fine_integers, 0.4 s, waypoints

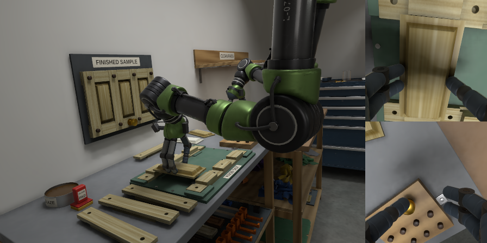R 451 -441 92, 1 -1 -100, -52 -85 0, 43, tips 0 -30 145, 12 30 146, -12 30 146. L 433 96 46, 1 1 -100, 0 -100 -1, 54, tips 0 35 145, 12 -36 147, -12 -36 147. Base. Camera 3 678 320, 56 -81 -19, -83 -55 -9
45114,-44085,9202,30183,-8526,112,4307,0,-3028,14484,1151,2987,14642,-1152,2990,14630,43291,9629,4563,-31301,-52,-123,5357,0,3453,14459,1152,-3609,14683,-1152,-3619,14677,0,0,0

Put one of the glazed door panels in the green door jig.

45111,-44093,9204,30183,-8526,111,4331,0,-3004,14480,1151,2947,14640,-1152,3008,14628,43260,9497,3452,-31293,-50,32,3893,0,-245,13061,1152,-507,13783,-1152,-517,13777,4,10,0
